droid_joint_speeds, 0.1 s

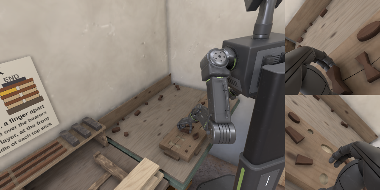R joints -26 11 -38 132 -13 -65 7, 268 -9 155, 4 2 -100, 86 50 5, 50, tips 13 8 104, 20 70 105, 5 71 106, -9 34 56, -18 33 50. L joints -45 15 -10 126 -33 -66 68, 221 273 74, -5 6 -100, -75 -66 0, 51, tips 12 -5 104, 20 -70 105, 5 -69 105, -8 -36 47, -18 -35 43. Torso joints 905. Base. Camera -579 680 837, 86 -17 -47, -25 -96 -11

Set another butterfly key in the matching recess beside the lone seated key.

[0.00, 0.00, 0.00, 0.00, 0.00, 0.00, 0.00, 0.37, 0.000, 0.000, 0.000, 0.000, 0.000, 0.000, 0.000, 0.000, 0.000, 0.000, 0.000, 0.000, 0.000, 0.000, 0.000, -0.02, 0.01, 0.01, 0.08, 0.02, -0.05, -0.03, 0.34, 0.000, 0.011, -0.001, 0.000, 0.000, 0.000, 0.000, 0.000, 0.000, 0.000, 0.000, 0.000, 0.000, 0.000, 0.000, 0.001, 0.000, 0.000, 0.00]
